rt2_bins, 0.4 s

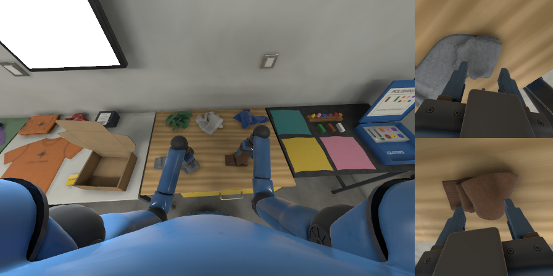R 495 -224 881, -1 17 -98, 6 -98 -17, 68. L 440 105 882, 3 -10 -99, -74 -67 5, 54. Base. Head 0 56. Camera 101 0 1642, 56 0 -83, 0 -100 0

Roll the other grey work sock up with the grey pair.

0 128 128 128 128 128 128 70 123 122 121 167 111 123 108 128 128 128 128 128
